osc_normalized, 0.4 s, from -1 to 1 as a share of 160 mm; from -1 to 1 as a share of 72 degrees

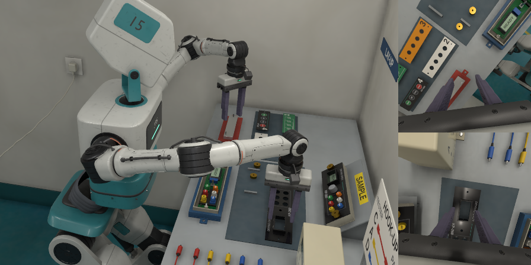R 577 -151 47, 0 0 -100, -100 3 0, 54. L 374 301 138, 0 0 -100, -73 -69 0, 60. Base. Camera 461 -1283 955, -11 86 -50, 99 16 5

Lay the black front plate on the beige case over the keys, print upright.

[-0.004, 0.006, -0.155, 0.043, -0.001, -0.003, 0.52, 0.000, 0.000, 0.000, 0.000, 0.000, 0.000, 0.06, 0.000, 0.000, 0.000]
